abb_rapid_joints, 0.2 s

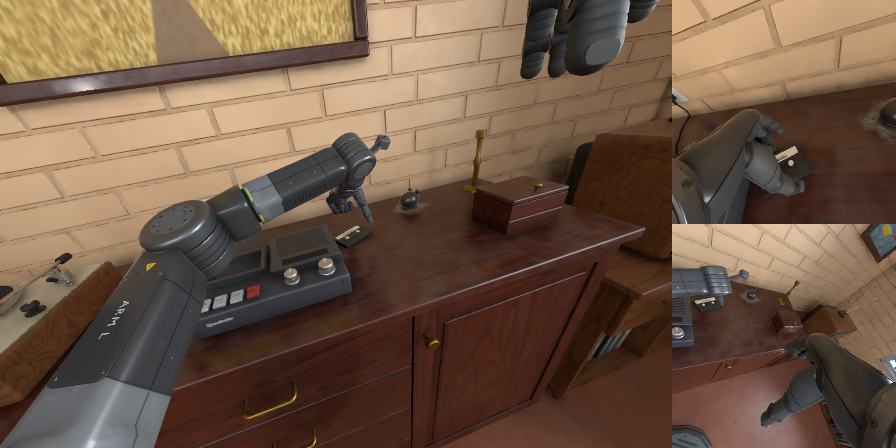R joints 162 8 -79 68 -77 109 -116, 437 16 348, 0 0 -100, 100 0 0, 96, tips 15 -12 123, 21 106 124, 4 106 125, -13 107 122, -28 104 102. L joints -54 144 82 68 64 -88 103, 732 319 67, 29 -13 -95, -40 -91 0, 55, tips 15 1 124, 15 -94 126, 6 -44 74, -10 -40 66, -21 -39 59. Torso joints 110. Camera 228 50 341, 73 50 -46, 49 -86 -15
T_ROB_R: MoveAbsJ [161.9,7.8,-79.3,67.9,-77.5,108.6,-116.3], vmax, fine, tool0;
T_ROB_R: g_MoveTo 96.0;
T_ROB_R: Set_thumb [14.9,-12.0,123.1];
T_ROB_R: Set_index [21.1,105.6,124.2];
T_ROB_R: Set_middle [3.9,106.3,125.3];
T_ROB_R: Set_ring [-12.6,106.7,121.6];
T_ROB_R: Set_little [-28.2,104.3,102.2];
T_ROB_L: MoveAbsJ [-54.1,144.4,82.4,68.2,63.7,-87.7,102.7], vmax, fine, tool0;
T_ROB_L: g_MoveTo 54.7;
T_ROB_L: Set_thumb [15.2,0.9,124.4];
T_ROB_L: Set_index [15.0,-94.0,125.7];
T_ROB_L: Set_middle [6.5,-43.6,74.5];
T_ROB_L: Set_ring [-9.9,-40.3,65.8];
T_ROB_L: Set_little [-21.1,-38.9,59.4];
Set_torso [109.7];

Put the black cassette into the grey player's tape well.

T_ROB_R: MoveAbsJ [161.8,7.9,-79.4,68.0,-77.5,108.5,-116.2], vmax, fine, tool0;
T_ROB_L: MoveAbsJ [-56.0,144.2,80.1,69.9,62.4,-86.4,109.5], vmax, fine, tool0;
T_ROB_L: g_MoveTo 54.5;
T_ROB_L: Set_thumb [15.2,0.8,124.4];
T_ROB_L: Set_index [15.0,-94.1,125.7];
T_ROB_L: Set_middle [6.4,-43.7,73.9];
T_ROB_L: Set_ring [-10.0,-40.3,65.9];
T_ROB_L: Set_little [-20.9,-38.9,59.5];
